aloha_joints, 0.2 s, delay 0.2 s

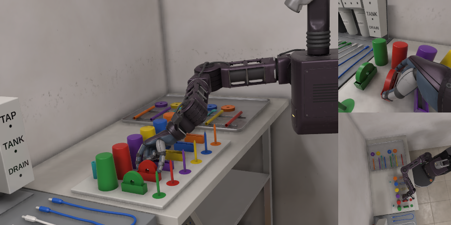R joints 89 3 -99 93 37 -70 138, 541 184 48, 22 58 -79, 93 -36 0, 39, tips 13 3 105, 12 72 105, 5 38 53, -8 36 47, -18 35 43. Torso joints 525. Base. Camera 266 1314 555, 17 -94 -29, -99 -15 -9
[1.547, 0.051, -1.730, 1.621, 0.639, -1.224, 2.408, 0.48, 0.013, 0.003, 0.105, 0.012, 0.072, 0.105, 0.005, 0.038, 0.053, -0.008, 0.036, 0.047, -0.018, 0.035, 0.043, 0.525, 0.000, 0.000, 0.000]

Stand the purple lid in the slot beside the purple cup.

[1.687, 0.089, -1.705, 1.700, 0.780, -1.272, 2.375, 0.63, 0.013, -0.003, 0.105, 0.012, 0.083, 0.105, 0.005, 0.037, 0.059, -0.008, 0.035, 0.052, -0.018, 0.034, 0.046, 0.523, 0.000, 0.000, 0.000]
